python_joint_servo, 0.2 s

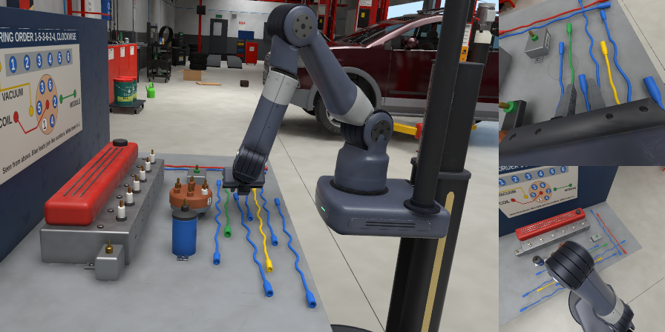R joints -24 51 109 -61 63 -22, 401 -39 868, 8 -81 -58, -99 -10 1, 23. Torso joints 518. Base. Camera 456 1227 1293, -6 -96 -27, -100 5 6
arm.servo_j([-0.412, 0.897, 1.896, -1.059, 1.096, -0.388])
arm.gripper.move(0.023)
torso.move(0.518)
base.move(0.000, 0.000, 0.000)

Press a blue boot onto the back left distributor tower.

arm.servo_j([-0.361, 0.947, 1.898, -1.127, 1.058, -0.345])
